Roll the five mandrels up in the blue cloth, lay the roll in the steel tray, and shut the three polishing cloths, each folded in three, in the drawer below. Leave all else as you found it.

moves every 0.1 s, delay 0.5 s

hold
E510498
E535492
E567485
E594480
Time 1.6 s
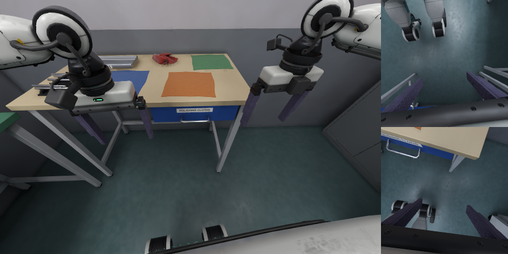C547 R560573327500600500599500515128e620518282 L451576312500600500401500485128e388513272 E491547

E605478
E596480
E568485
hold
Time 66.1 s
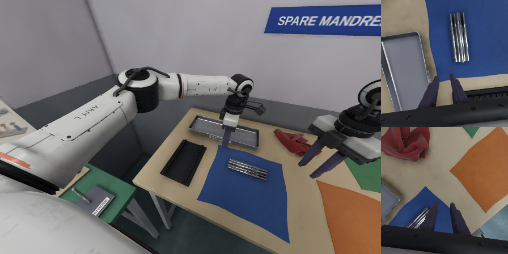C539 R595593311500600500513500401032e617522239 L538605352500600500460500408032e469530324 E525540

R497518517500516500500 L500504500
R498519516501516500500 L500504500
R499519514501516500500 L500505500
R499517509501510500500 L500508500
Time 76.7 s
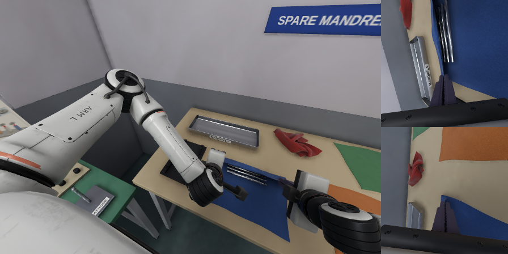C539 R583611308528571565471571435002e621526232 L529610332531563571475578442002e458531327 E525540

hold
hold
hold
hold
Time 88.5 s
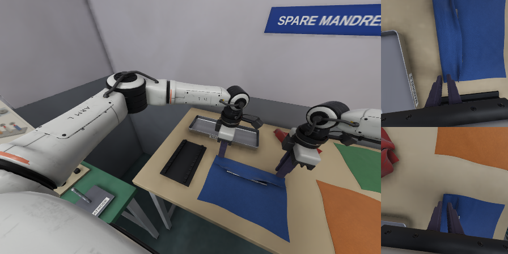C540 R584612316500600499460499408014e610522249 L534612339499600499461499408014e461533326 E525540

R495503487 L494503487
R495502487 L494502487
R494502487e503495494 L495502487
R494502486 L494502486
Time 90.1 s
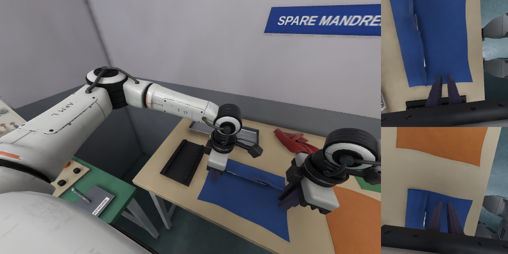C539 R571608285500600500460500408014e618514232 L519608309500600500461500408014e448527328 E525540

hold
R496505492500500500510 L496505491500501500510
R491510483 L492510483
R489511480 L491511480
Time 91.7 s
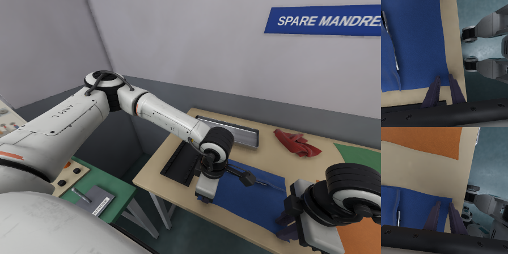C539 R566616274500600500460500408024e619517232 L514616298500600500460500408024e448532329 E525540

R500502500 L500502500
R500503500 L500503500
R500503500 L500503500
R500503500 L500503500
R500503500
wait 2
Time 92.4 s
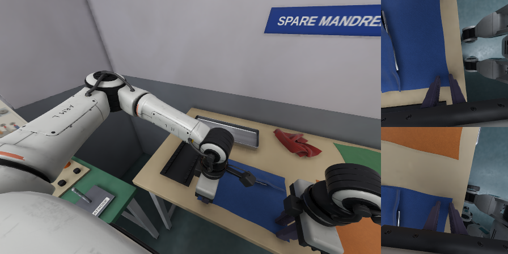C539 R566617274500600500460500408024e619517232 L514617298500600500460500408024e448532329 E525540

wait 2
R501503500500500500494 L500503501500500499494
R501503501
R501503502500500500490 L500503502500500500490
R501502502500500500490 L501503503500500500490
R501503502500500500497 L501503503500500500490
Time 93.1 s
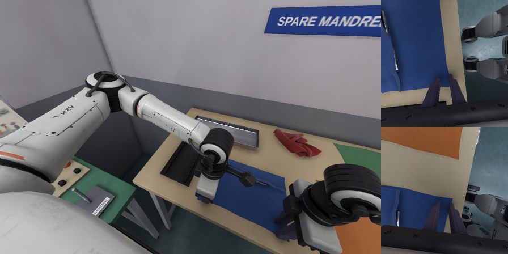C539 R566617274500600500460500408024e619517233 L514617298500600500460500408024e448533329 E525540

L501503503
R502502502500500500494 L501503502500500500497
R502503502 L500503502
R502503502 L500504502500500500497
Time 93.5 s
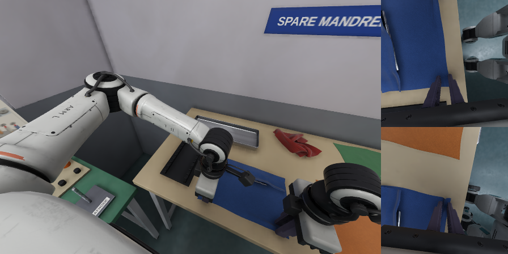C539 R566617275500600500460500408014e619517233 L514617299500600500460500408014e447533329 E525540

R501503502500500500497 L501503503
R501503503 L501503503
R502503503 L501503503
hold
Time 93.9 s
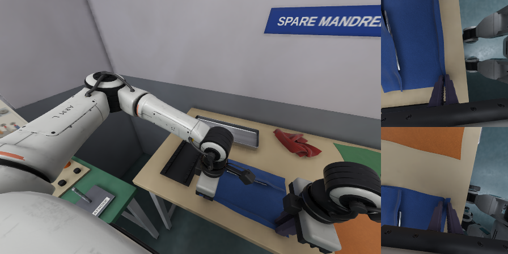C539 R566617276500600500460500408007e619518233 L515617299500600500460500408006e447533329 E525540

hold
L500504501
hold
hold
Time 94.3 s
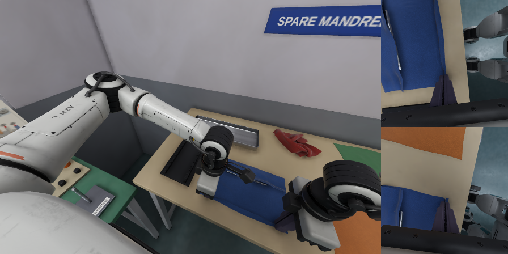C539 R567617277500600500460500408002e619518233 L515617300500600500460500408002e447533329 E525540

L500503501
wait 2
R502496501 L500497503
R504489503 L500491505
R503483503500500499500 L500484505
R502480503 L500481504500500501500
R503478505 L501479506
R505477508 L503477509
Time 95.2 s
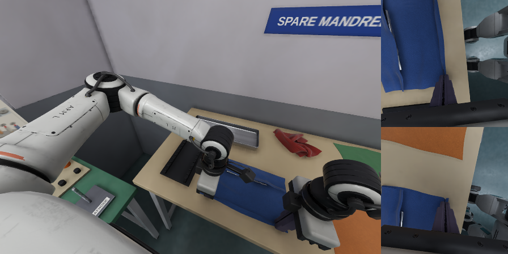C539 R567616277500600500460500408002e619517233 L515616300500600500460500408002e447532329 E525540

R506476511 L504476511
R507476514 L505477514
R508477517 L506479517
R509479519e494490504 L507481519
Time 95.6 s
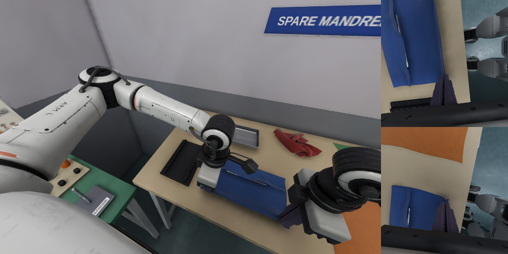C539 R568606279500600500460500408002e619514230 L516607303500600500460500408002e446528328 E525540

R510482522 L508483521
R511485524 L509485524
R512489525 L510489525
R513492526 L510493526
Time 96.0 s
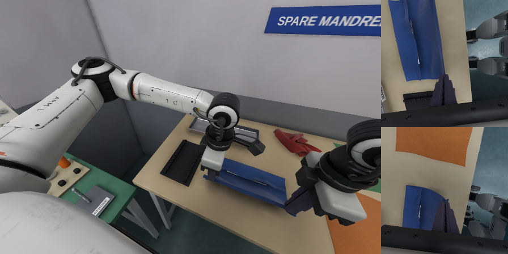C539 R570597285500600500460500408002e618510230 L518598308500600499460500408002e446524328 E525540

R513496527 L510497526
R512499527 L510500526
R512503525 L510503525
R511505521 L508505522
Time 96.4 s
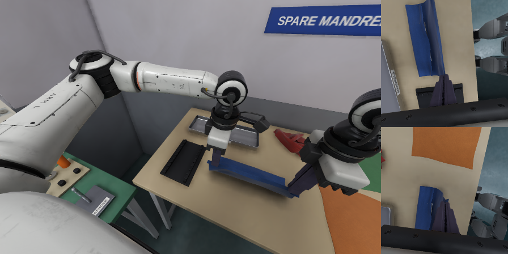C539 R575590296500600500460500408002e616508233 L523591320500600499460499408002e448522327 E525540

R507503513 L505504513
hold
hold
hold
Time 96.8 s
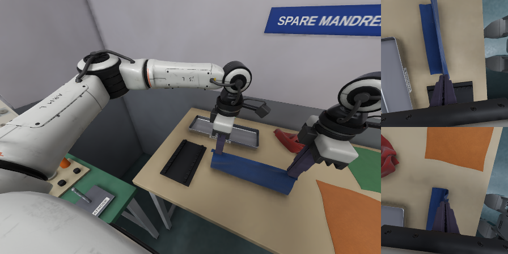C539 R580589306500600500460500408002e613510240 L527591329500600499460499408002e452523327 E525540

hold
hold
hold
hold
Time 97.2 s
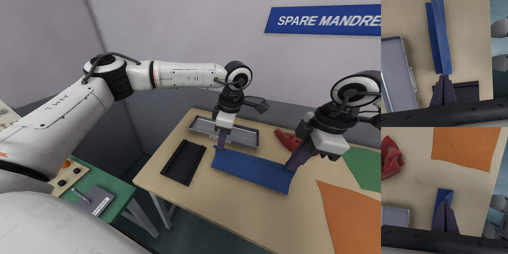C539 R581590310500600500460500408002e612511242 L529591332500600499460500408002e454523327 E525540

hold
hold
hold
hold
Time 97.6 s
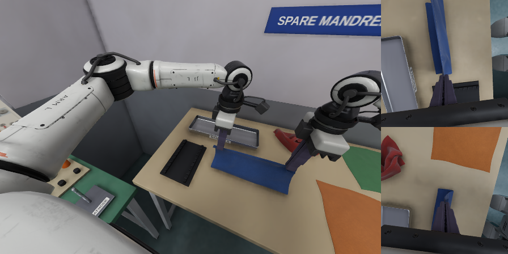C539 R581590310500600500460500408002e612511242 L529591332500600499460500408002e453523327 E525540

hold
R505505509e496501506 L503505509
R508509518500500500500e493504512 L507509517501500500500
R509513520 L508513519
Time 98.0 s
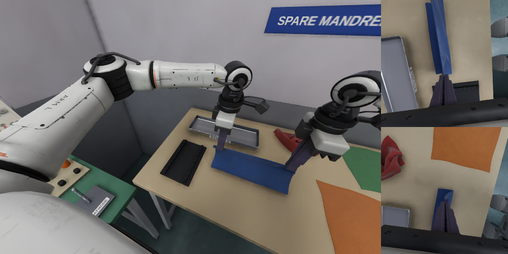C539 R581590310500600500460500408002e612511242 L529591332500600499460500408002e453523327 E525540

R509515518 L507514518
R508516517 L506515516
R507517515 L506517515
R506519513 L505519513
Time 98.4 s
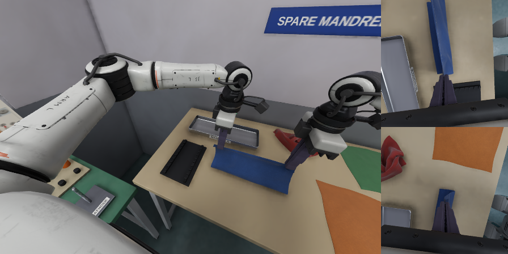C539 R583592313500600500460500408002e610512244 L530593336500600500460500408002e455525327 E525540

R506520511 L504520511
R505521509 L503520509
R503520507 L503519507
R502518505 L501518505
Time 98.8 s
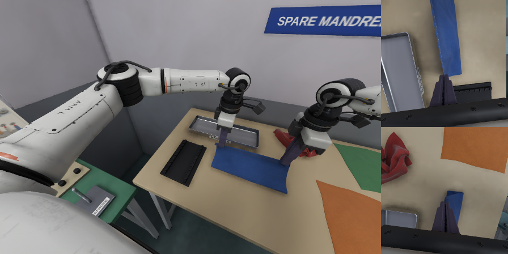C539 R586599321500600500460500408002e607517250 L533599343500600500460500408002e460528327 E525540

R502517502 L501517503
R501516500 L500516501
R500513500 L499513500
R500507499 L499508500
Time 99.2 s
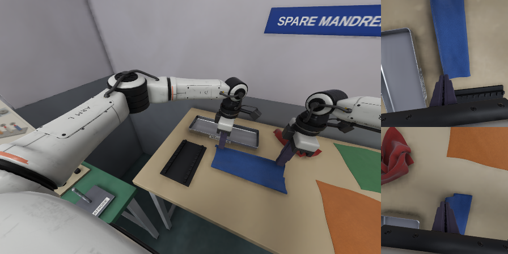C539 R588609325500600500460500408002e605523254 L535609347500600500460500408002e463533326 E525540

hold
hold
R501500500
hold
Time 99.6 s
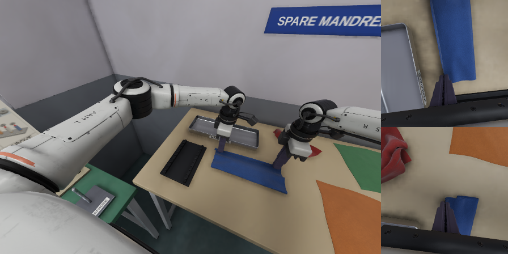C539 R588615325500600500460500408002e605526255 L535615347500600500460500408002e463537326 E525540

R501502500 L500501500500500501500
R500504500499501500512 L500502500500500501512
L500502499
L500501500
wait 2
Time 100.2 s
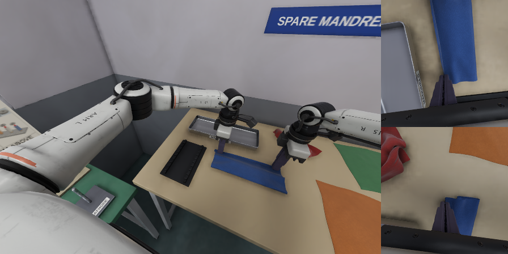C539 R588615325500600500460500408002e605527255 L535615347500600500460500408002e464537326 E525540

hold
hold
hold
hold
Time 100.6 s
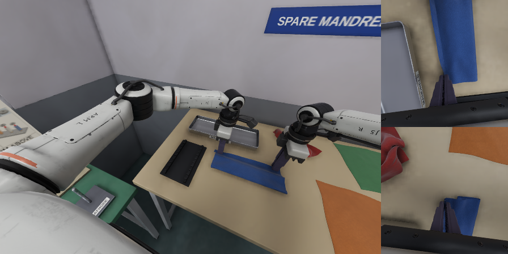C539 R588616325500600499459500409014e605527255 L535616347500600500460500408002e464537326 E525540

hold
R502500505 L502500505
R504500511 L505501510
R505501513 L506501512
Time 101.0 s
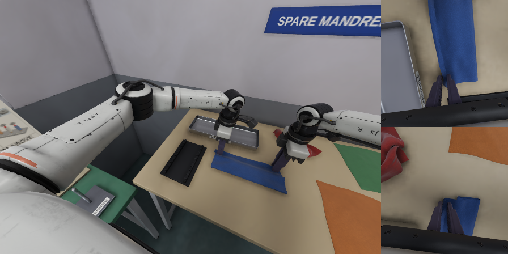C539 R588616325500600499459500409014e605527255 L535616347500600500460500408014e464537326 E525540

R506501513501499500500 L506501512
R506500513 L505501512
R505498512 L505499511
R502490507 L503490507
R502480500 L502480501
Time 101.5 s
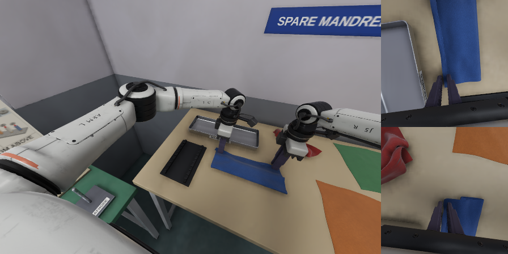C539 R589616329500600499459499409014e602529258 L537616351499600500460500408014e467538325 E525540

R506472490 L503474494
R510470483 L506474489
R508481487 L505484492
L502495497
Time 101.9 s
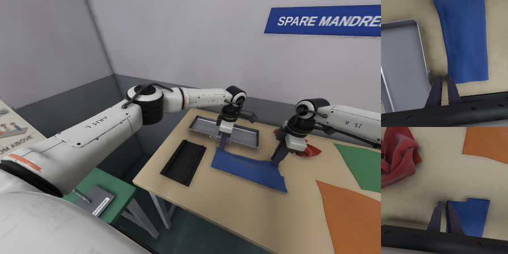C540 R591613333500600500460500408014e599530260 L539613355500600500460500408014e472538323 E525540

hold
R499500500
hold
R501499498e500496499 L500500498500500500540
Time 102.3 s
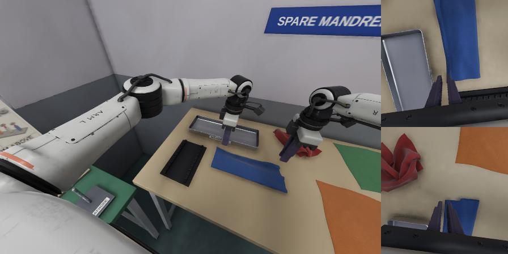C539 R595604329500600501460501408014e604523255 L541605352500600501460500408014e471533323 E525540

R508496487e510492488 L502498492500500499540
R515492474e520489476 L503495484500500499540
R517490468 L504493480500500500540e498493501
R517489468 L505494479499500500540e501493500
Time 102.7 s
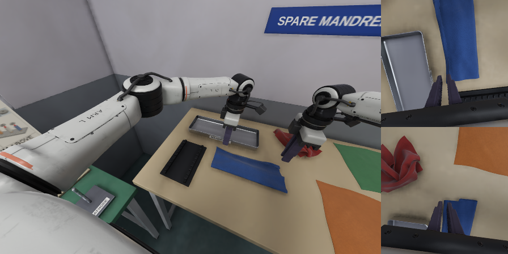C539 R594603328500600500460500408014e604523255 L541605352500600500460500408014e472533323 E525540

R517490468499500501500 L510499477499500500536e505497498
R517490468 L515503473e511500496
R517490468 L519503471
R517490468 L519504471
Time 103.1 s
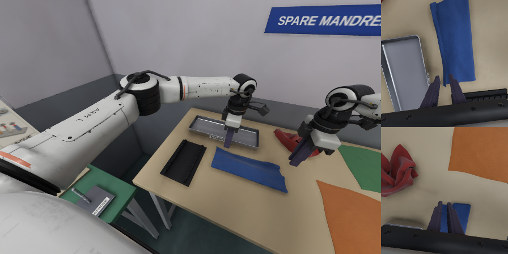C539 R599601319500600501460501408014e611519246 L542603346500600500460500408048e470531324 E525540

R517490468 L519504472
R516491470 L517505474
R510494481 L512512481
L506519489
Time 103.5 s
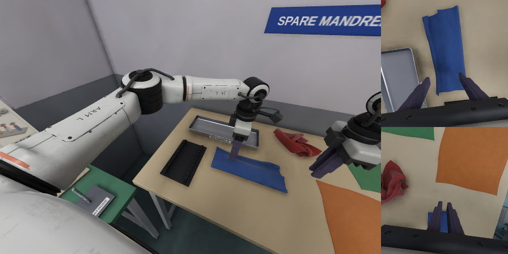C539 R607596305499600501460500408014e619516231 L548603334500600500460500408084e474530322 E525540

L502521496
L500519500
L499515500
L500510500
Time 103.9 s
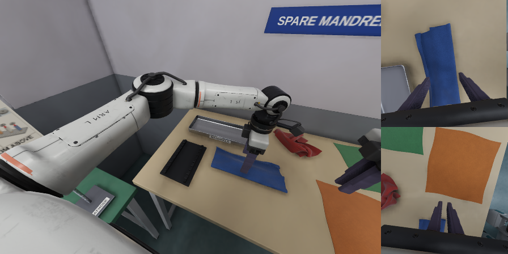C539 R613592293499600501460500408014e624516219 L555606324500600500460500408084e480532319 E525540

L500506501
L500504501
hold
hold
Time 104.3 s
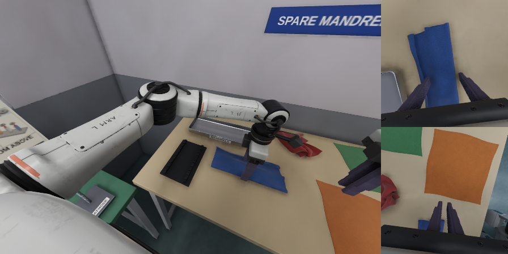C539 R613592293499600500460500408014e624515219 L555615322500600499460500408084e481536319 E525540

hold
hold
hold
L500500500500500500496
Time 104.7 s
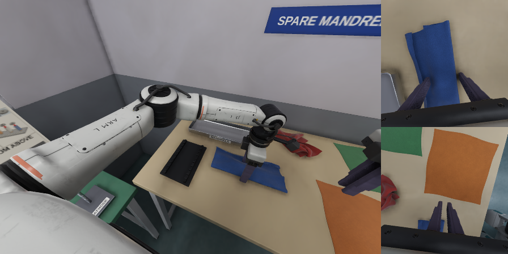C539 R613592293499600500460500408014e624515219 L555617323500600499460500408084e481537319 E525540

hold
L500500500500500500496
hold
L500500500500500500496
L500500500500500500496
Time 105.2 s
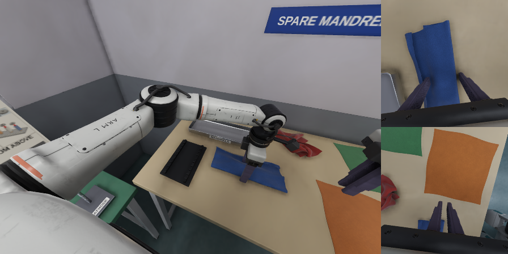C539 R613592293499600500460500408014e624515219 L555617323500600500460500408084e481537319 E525540

hold
L500500500500500500496
L500500500500500500496
L500500500500500500496
hold
L500500500500500500496
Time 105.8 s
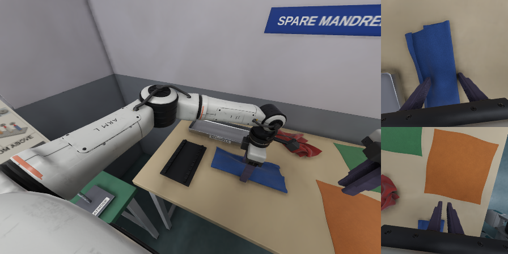C539 R613592293499600500460500408014e624515219 L555617323500600500460500408079e481537319 E525540

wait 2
L500500500500500500496
hold
L500500500500500500496
hold
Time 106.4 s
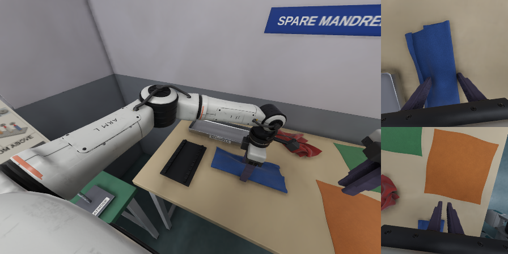C539 R613592293499600500460500408014e624515219 L555617323500600500460500408072e481537319 E525540

L500500500500500500496
L500500500500500500496
hold
L500500500500500500496
hold
L500501500500500500496
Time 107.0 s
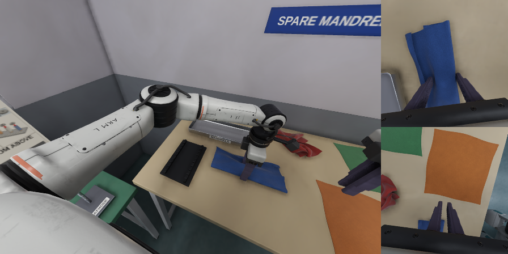C539 R613592293499600500460500408014e624515219 L555617323500600500460500408068e481537319 E525540

hold
L500501500500500500496
hold
L500501500500500500505
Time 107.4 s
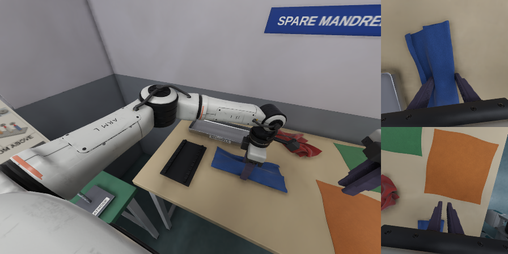C539 R613592293499600500460500408014e624515219 L555616323500600500460500408062e481537319 E525540

hold
hold
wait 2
L500502500500500500490
hold
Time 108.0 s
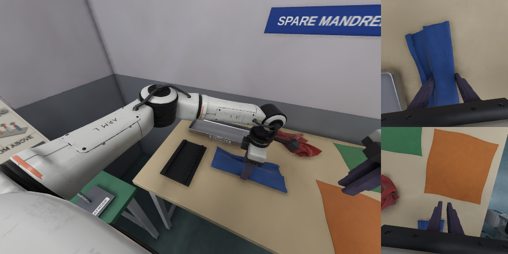C539 R613592293499600500460500408014e624515219 L555616323501600500460500408061e481537319 E525540

L500502500500500500490
L500501500500500500490
L500501499500500500490
L500501499500500500490
L500501500499500500490
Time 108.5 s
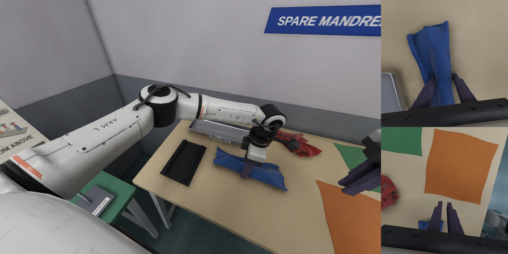C539 R613592293499600500460500408014e624515219 L555617323500600500460500408051e481537319 E525540

hold
L499502500500500501490
L499502500500500501490
L500502500500500500490
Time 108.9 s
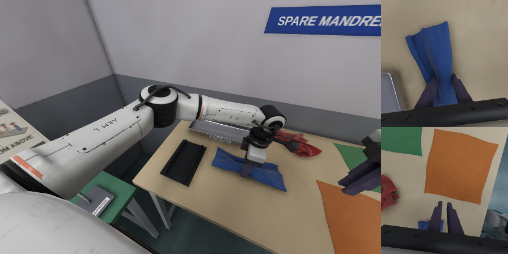C539 R613592293499600500460500408014e624515219 L555617323501600500460501408041e481537319 E525540

L500502500
hold
hold
hold
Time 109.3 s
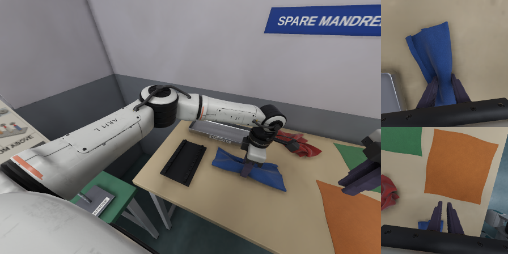C539 R613592293499600500460500408014e624515219 L555617323500600500460500408036e481537319 E525540

hold
hold
hold
hold
